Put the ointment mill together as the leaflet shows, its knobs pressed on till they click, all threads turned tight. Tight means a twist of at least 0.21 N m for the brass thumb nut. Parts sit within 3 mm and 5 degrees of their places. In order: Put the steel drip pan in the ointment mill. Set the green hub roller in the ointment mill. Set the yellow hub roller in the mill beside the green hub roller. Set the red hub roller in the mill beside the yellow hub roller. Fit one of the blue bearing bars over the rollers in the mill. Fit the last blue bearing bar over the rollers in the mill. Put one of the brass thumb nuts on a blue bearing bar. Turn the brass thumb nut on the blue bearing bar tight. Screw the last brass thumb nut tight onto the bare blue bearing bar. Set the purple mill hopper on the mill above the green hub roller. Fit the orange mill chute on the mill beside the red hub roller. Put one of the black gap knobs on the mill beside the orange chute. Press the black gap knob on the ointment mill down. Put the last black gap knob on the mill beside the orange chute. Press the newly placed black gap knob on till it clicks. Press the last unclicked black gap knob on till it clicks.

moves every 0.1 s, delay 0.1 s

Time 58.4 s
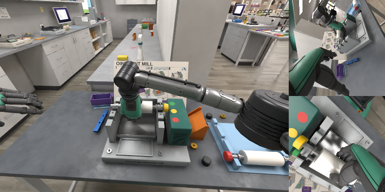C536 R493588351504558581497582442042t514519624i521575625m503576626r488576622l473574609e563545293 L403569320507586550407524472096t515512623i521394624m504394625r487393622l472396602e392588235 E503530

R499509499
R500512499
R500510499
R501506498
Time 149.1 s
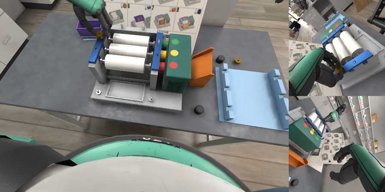C566 R583542327487587548407473525034t515523625i523571625m506571625r490540566l478539560e627524221 L461573344500600501404500527016t520468623i521434625m503441624r490459557l478459552e390534288 E509560

L500499495499530501500t497462480m501513493
L499499494499521501500t494464481i500525490m501510494r499498499
Lt491465483i499524491m502509495
L499499494499504500500t489468484i498523491m502508495
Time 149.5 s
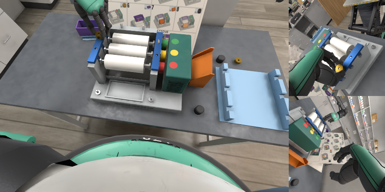C566 R583542327487587548407473525034t515523625i523571625m506571625r490540566l478539560e627524221 L461573344500600500417500556013t525466623i524434625m504443623r490458556l478458551e394534293 E509560

Lt487470485i497521492m502507496
Lt494477491i498516495m501505497
Lt496492498i498505499m501502499
Lt500501500i499500500m500499500
Lt500501500i500499500
